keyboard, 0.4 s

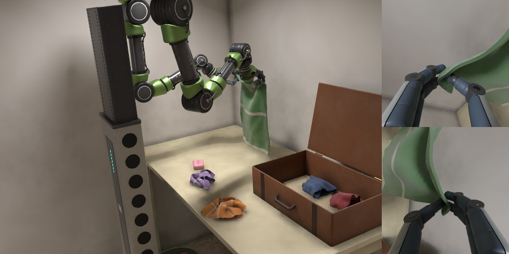R 310 403 1856, 59 50 64, 34 -87 37, 0, tips 0 -6 145, 12 7 148, -12 5 148. L 219 405 2033, 89 20 40, 4 87 -50, 0, tips 0 4 144, 12 -8 147, -12 -5 146. Base. Camera 815, -3 31 95, 100 9 0

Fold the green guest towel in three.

-
